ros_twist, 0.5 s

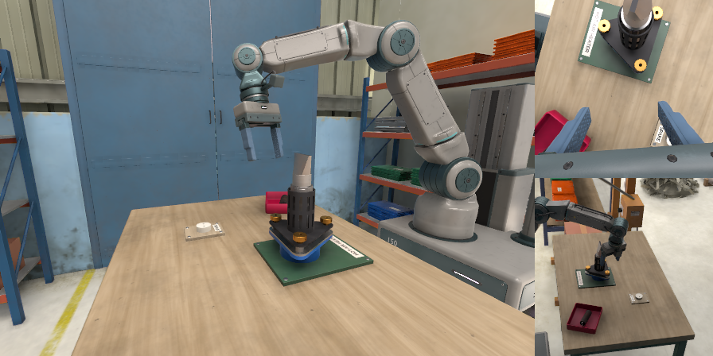R 558 -131 205, -9 26 -96, 94 34 0, 80. Camera 797 420 270, -39 -90 -20, -92 40 0

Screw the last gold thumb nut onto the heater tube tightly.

twist: {linear: {x: -0.004, y: -0.010, z: 0.012}, angular: {x: -0.01, y: -0.01, z: 0.00}}
gripper: {position: 0.080}
